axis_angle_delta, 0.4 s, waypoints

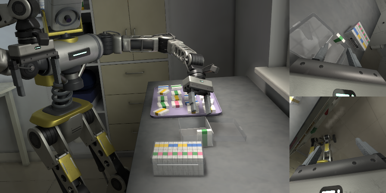R 316 -342 309, 0 0 -100, 0 -100 0, 110. L 596 104 110, 39 -58 -72, -48 -79 38, 58. Base. Camera 1012 -797 518, -56 76 -33, 82 57 -8

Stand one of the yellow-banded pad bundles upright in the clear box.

right position: 0.0 0.0 0.0
left position: -2.7 4.0 0.5; rotation: -0.37 0.60 0.71 25.6
base: 0.0 0.0 0.0
